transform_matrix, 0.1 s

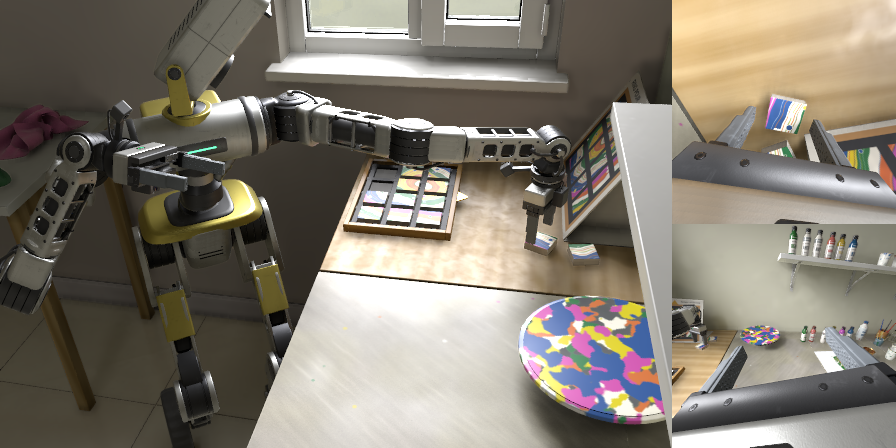R 432 -43 401, 65 76 -7, 74 -60 31, 110. L 362 668 48, -1 -1 -100, -52 85 0, 76. Base. Camera 1419 -150 946, -79 26 -56, 35 94 -6
right matrix: -0.194 0.736 0.648 0.432 0.253 -0.601 0.758 -0.043 0.948 0.311 -0.070 0.401; gripper: 0.110
left matrix: -0.855 -0.519 -0.012 0.362 -0.519 0.855 -0.006 0.668 0.013 0.001 -1.000 0.048; gripper: 0.076
base: 0.000 0.000 0.000

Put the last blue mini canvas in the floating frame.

right matrix: -0.194 0.736 0.648 0.432 0.253 -0.601 0.758 -0.043 0.948 0.312 -0.070 0.401
left matrix: -0.852 -0.524 0.000 0.365 -0.524 0.852 -0.002 0.672 0.001 -0.002 -1.000 0.043
